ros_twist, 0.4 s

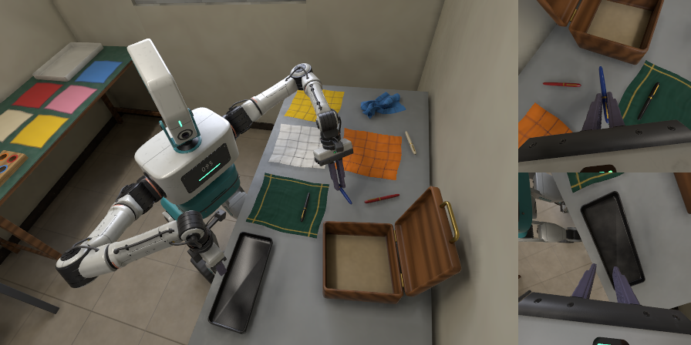R 394 -199 148, 0 0 -100, 100 -6 0, 40. L 485 316 95, 37 -17 -91, -41 -91 0, 13. Base. Camera 841 -277 1052, -52 36 -77, 71 69 -15

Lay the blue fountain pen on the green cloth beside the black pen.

right_twist: {linear: {x: 0.000, y: 0.000, z: 0.000}, angular: {x: 0.00, y: 0.00, z: 0.00}}
right_gripper: {position: 0.040}
left_twist: {linear: {x: -0.101, y: -0.083, z: -0.020}, angular: {x: 0.01, y: 0.01, z: -0.60}}
left_gripper: {position: 0.010}
cmd_vel: {linear: {x: 0.000, y: 0.000}, angular: {z: 0.000}}
